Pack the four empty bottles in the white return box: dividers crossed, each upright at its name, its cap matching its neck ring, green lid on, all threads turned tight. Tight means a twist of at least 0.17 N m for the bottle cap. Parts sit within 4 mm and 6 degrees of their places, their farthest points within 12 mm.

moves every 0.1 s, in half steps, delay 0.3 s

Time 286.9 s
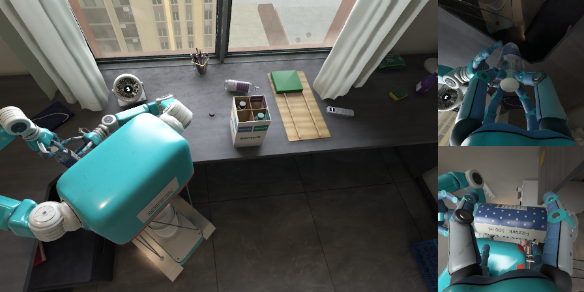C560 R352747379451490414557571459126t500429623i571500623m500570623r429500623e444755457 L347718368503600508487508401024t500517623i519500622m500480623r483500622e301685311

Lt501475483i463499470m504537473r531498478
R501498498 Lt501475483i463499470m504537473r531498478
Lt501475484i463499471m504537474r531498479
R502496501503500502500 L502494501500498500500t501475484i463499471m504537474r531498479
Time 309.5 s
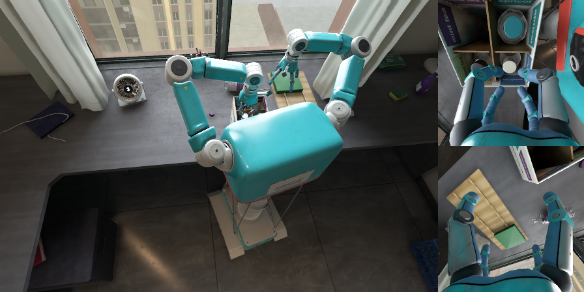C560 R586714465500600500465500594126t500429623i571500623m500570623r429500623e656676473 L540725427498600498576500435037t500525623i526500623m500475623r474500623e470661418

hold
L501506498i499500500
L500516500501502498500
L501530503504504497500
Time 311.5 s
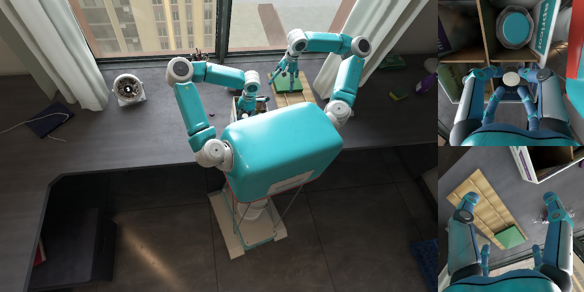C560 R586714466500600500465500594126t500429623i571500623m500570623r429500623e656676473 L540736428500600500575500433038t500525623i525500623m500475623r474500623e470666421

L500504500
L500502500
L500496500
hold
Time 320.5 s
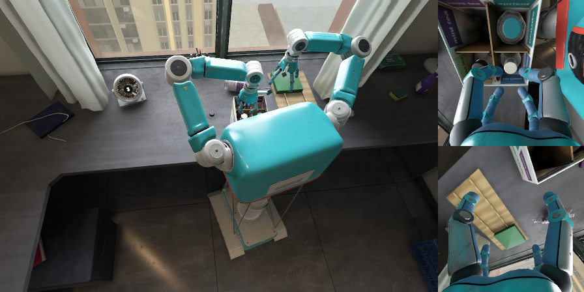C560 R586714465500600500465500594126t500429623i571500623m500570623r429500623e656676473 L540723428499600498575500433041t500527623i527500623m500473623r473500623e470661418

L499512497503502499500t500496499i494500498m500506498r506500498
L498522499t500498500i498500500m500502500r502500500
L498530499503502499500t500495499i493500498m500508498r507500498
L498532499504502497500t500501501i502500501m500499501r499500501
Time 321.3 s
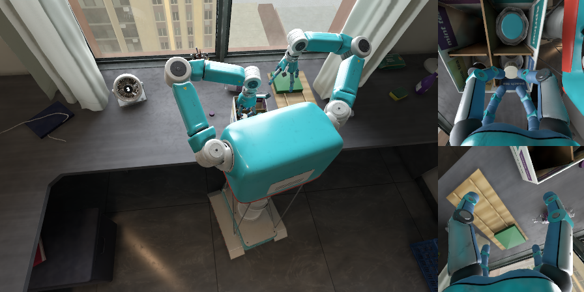C560 R586714466500600500465500594126t500429623i571500623m500570623r429500623e656676473 L539731428500600500573500432032t500524623i523500622m500478622r478500622e469664419

L501512498
L501506498
hold
hold
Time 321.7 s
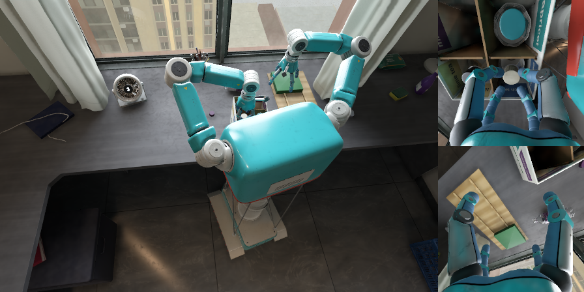C560 R586714466500600500465500594126t500429623i571500623m500570623r429500623e656676473 L539735428500600500573500432036t500525624i524500623m500476623r476500623e469666420

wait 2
L501500498
L501502498
L501504498
L500506500
L500506500
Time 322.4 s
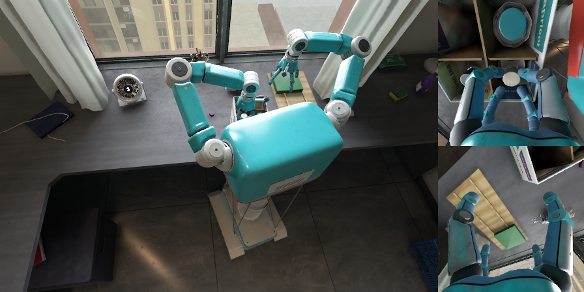C560 R586714466500600500465500594126t500429623i571500623m500570623r429500623e656676473 L539736428500600500574500432036t500525624i524500623m500476623r476500623e469667420

L501504498
L499504497
L499502497
hold
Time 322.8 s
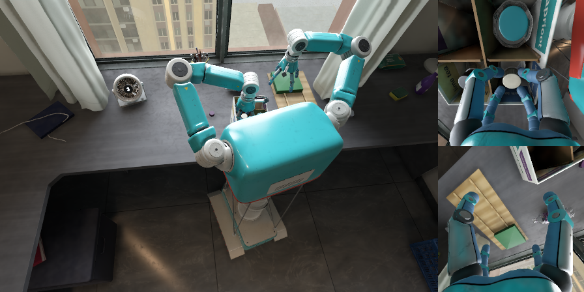C560 R586714466500600500465500594126t500429623i571500623m500570623r429500623e656676473 L539738428500600500573500432036t500525624i524500623m500476623r476500623e469668421

L501498498
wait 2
Lt500494500i495500500m500505500r505500500
hold
Lt500494500i495500500m500505500r505500500
Lt500496500i495500500m500505500r505500500
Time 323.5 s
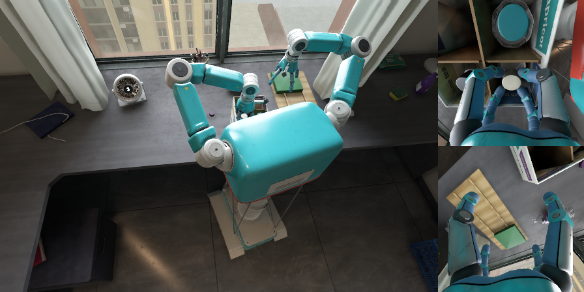C560 R586714466500600500465500594126t500429623i571500623m500570623r429500623e656676473 L539739428500600500573500432036t500525624i524500623m500476623r476500623e469668421

Lt500499500i499500500m500501500r503500500
Lt500492496i491500496m500510496r509500496
Lt500486493i482500491m500518491r517500491
Lt500482490i476500486m500524486r523500486
Lr521500488
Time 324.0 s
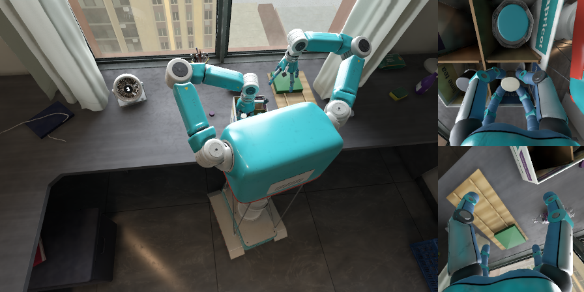C560 R586714466500600500465500594126t500429623i571500623m500570623r429500623e656676473 L539739428500600500573500432028t500520624i521500624m500479624r480500624e469668421

hold
Lt500484492m500523488
Li477500488
hold
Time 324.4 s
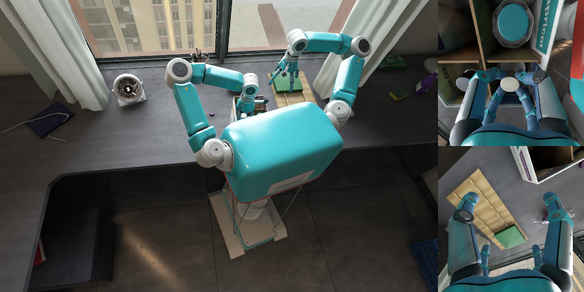C560 R586714466500600500465500594126t500429623i571500623m500570623r429500623e656676473 L539739428500600500574500432024t500518623i520500623m500480623r482500622e469668421

L501496498
L501490498
hold
L501494498496500503500
hold
L502496501
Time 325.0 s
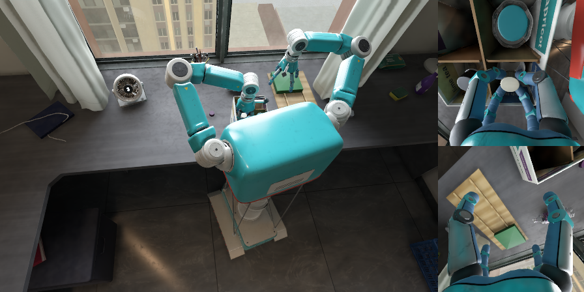C560 R586714466500600500465500594126t500429623i571500623m500570623r429500623e656676473 L539738428500600500573500432025t500518623i520500623m500480623r482500622e469668421

hold
hold
Li476500487m501523488r519500490
Lm501523488
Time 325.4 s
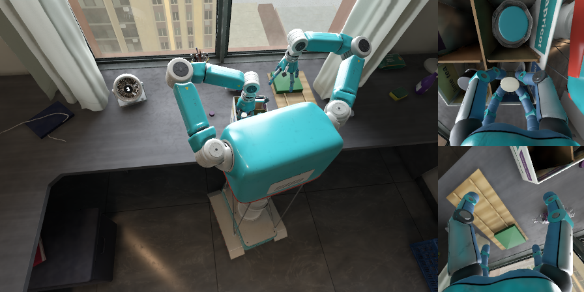C560 R586714466500600500465500594126t500429623i571500623m500570623r429500623e656676473 L539738428499600499573500432025t500518623i520500623m500480623r482500622e470668421

Lm501523488
L499500497m502523488
L501502498499500502500m502523488
L501504498m502523488
L501504498m502523488
L499504497m502523488
L499506497m502523488
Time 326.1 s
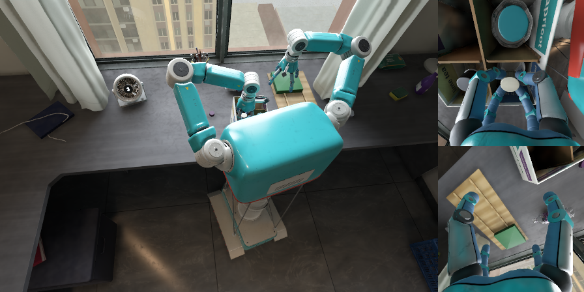C560 R586714466500600500465500594126t500429623i571500623m500570623r429500623e656676473 L539738428498600498573500432025t500518623i520500623m500480623r482500622e470668422

L501498498m502523488
L500496500m502523488
Lm502523488
Lm502523488
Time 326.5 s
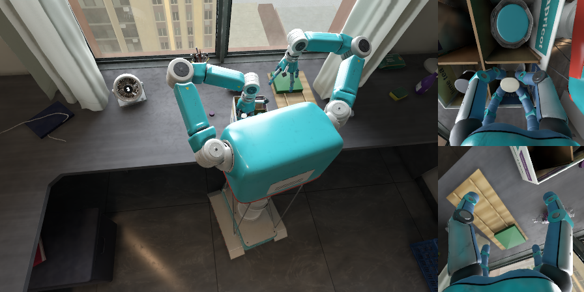C560 R586714465500600500465500594126t500429623i571500623m500570623r429500623e656676473 L539739428498600498573500432024t500518623i520500623m500480623r482500622e470669422

Lm502523488
L501498498m502523488
Lt500488494i482500491m502518491r515500493
Lt500496498i493500497m501506497r505500498
Lt500501500i501500500m500499500r499500500
Lt500502500i502500500m500498500r498500500
Lt500503500i503500500m500497500r497500500
Lt500504500i504500500m500496500r496500500
Lm500497500
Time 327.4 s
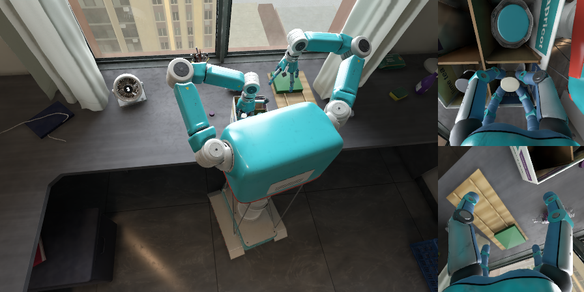C560 R586714466500600500465500594126t500429623i571500623m500570623r429500623e656676473 L539739428498600498573500432028t500520623i521500623m500479623r481500623e470668422

Li502500500
Lt500501500r498500500
Lr499500500
hold
hold
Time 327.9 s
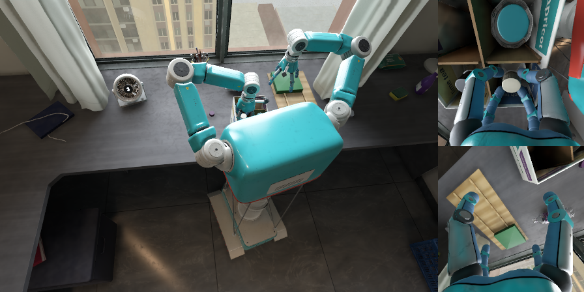C560 R586714466500600500465500594126t500429623i571500623m500570623r429500623e656676473 L539739428498600498573500432036t500524623i525500623m500475623r477500623e470668422

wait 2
L501490498
L501480498
L500470500
L501460498r499500500
L501448498
L501444498
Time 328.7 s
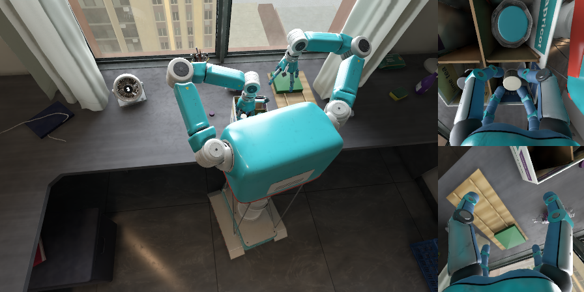C560 R586714466500600500465500594126t500429623i571500623m500570623r429500623e656676473 L539737428498600498573500432036t500524623i525500623m500475623r476500623e470668421

L501452498
L501468498
L501484498
L501494498
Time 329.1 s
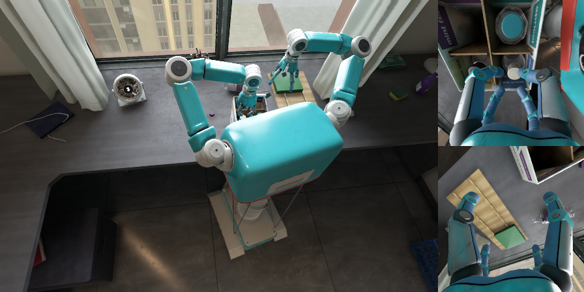C560 R586714466500600500465500594126t500429623i571500623m500570623r429500623e656676473 L539727428498600498573500432036t500524623i525500623m500475623r475500623e469663419

hold
hold
L499506497
L496514495
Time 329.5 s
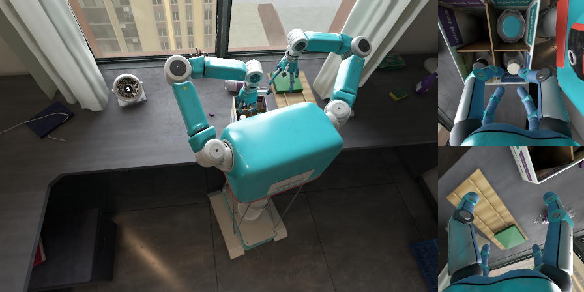C560 R586714466500600500465500594126t500429623i571500623m500570623r429500623e656676473 L539723428498600498573500432036t500524623i525500623m500475623r475500623e469662418

L493526492501500498500
L492536491
L493536492503500499500e494512503
L496530495e496508503
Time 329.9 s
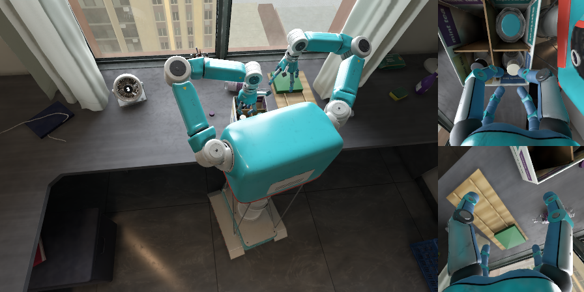C560 R586714466500600500465500594126t500429623i571500623m500570623r429500623e656676473 L538726427498600498573500432036t500524623i525500623m500475623r475500623e469662418

L499522497
L499516497
L501508498
hold
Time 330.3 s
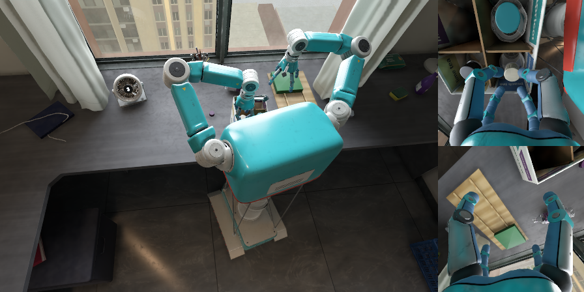C560 R586714465500600500465500594126t500429623i571500623m500570623r429500623e656676473 L537733426499600500573500432036t500524623i525500623m500475623r475500623e467665419

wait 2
L501500498
L501502498
L501504498
L501504498r500500501
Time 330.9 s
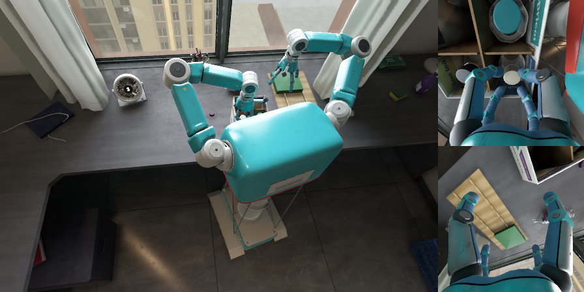C560 R586714466500600500465500594126t500429623i571500623m500570623r429500623e656676473 L537735426499600500573500432036t500524623i525500623m500475623r475500623e467666420

L501498498
hold
Lr499500500
hold
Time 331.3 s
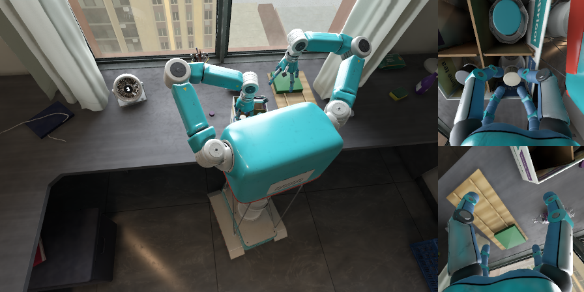C560 R586714465500600500465500594126t500429623i571500623m500570623r429500623e656676473 L537736426499600500573501432036t500524623i525500623m500475623r475500623e468667420

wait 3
L500498500
L501498503499500502500
L503500504496500503500
L505500503
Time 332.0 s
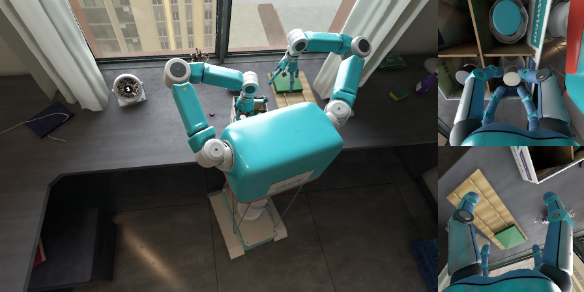C560 R586714466500600500465500594126t500429623i571500623m500570623r429500623e656676473 L537736426499600500573500432036t500524623i525500623m500475623r475500623e468667420

L505502503499500502500
L503502502499500502500
L503502502499500502500
L503504502
